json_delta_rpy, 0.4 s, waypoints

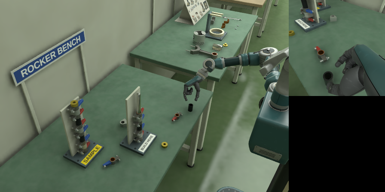R 483 -227 811, -28 51 -81, 86 50 1, 25, tips 16 19 124, 15 74 125, 7 43 74, -10 40 66, -22 40 59. Base. Camera 102 978 1825, 39 -68 -63, -87 -50 0

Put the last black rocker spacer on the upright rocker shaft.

{"arm": {"position": {"x": -6.5, "y": 15.3, "z": -38.8}, "rotation": {"roll": -0.1, "pitch": 0.6, "yaw": 0.1}, "thumb": {"thumb_x": 0.1, "thumb_y": -0.2, "thumb_z": 0.0}, "index": {"index_x": 0.0, "index_y": 0.5, "index_z": 0.0}, "middle": {"middle_x": 0.0, "middle_y": 0.0, "middle_z": 0.1}, "ring": {"ring_x": 0.0, "ring_y": 0.1, "ring_z": -0.6}, "little": {"little_x": 0.2, "little_y": 0.0, "little_z": 0.1}}, "base": {"forward": -0.1, "left": 0.0, "turn_left": 0.0}}
